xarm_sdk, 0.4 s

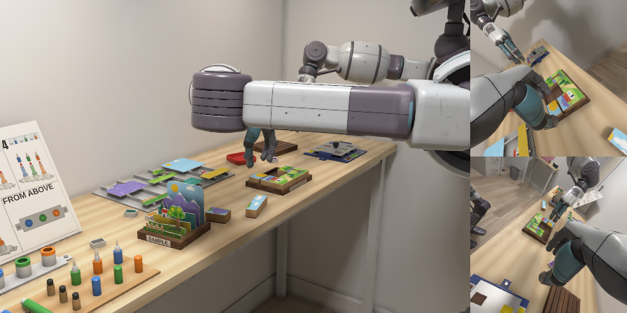R 597 -498 135, 1 1 -100, 24 97 1, 59, tips 21 18 154, 30 97 155, 5 97 155. L 646 -201 91, 0 -1 -100, 35 94 -1, 58, tips 21 -19 153, 30 -97 154, 6 -97 154. Base. Camera 150 1229 571, 36 -89 -30, -93 -37 0
right.set_servo_cartesian([597.1, -497.6, 135.4, 179.6, 0.3, 166.1])
right.set_gripper_position(420)
right.move_thumb(20.9, 18.2, 153.5)
right.move_index(29.8, 97.3, 155.0)
right.move_middle(5.4, 97.5, 154.7)
left.set_servo_cartesian([646.1, -200.5, 91.2, -179.4, 0.4, 159.4])
left.set_gripper_position(414)
left.move_thumb(21.0, -18.8, 153.2)
left.move_index(30.3, -97.0, 154.5)
left.move_middle(5.5, -97.3, 153.9)
base.move(0.0, 0.0, 0.0)

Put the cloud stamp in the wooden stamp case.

right.set_servo_cartesian([597.5, -497.3, 135.7, 179.7, 0.3, 166.1])
right.set_gripper_position(424)
right.move_thumb(21.1, 17.8, 153.5)
right.move_index(29.8, 96.8, 154.9)
right.move_middle(5.4, 96.7, 154.6)
left.set_servo_cartesian([624.0, -134.7, 99.2, -179.7, 0.2, 132.6])
left.set_gripper_position(419)
left.move_thumb(21.2, -18.0, 153.2)
left.move_middle(5.5, -97.2, 154.9)
base.move(0.0, 0.1, 0.0)
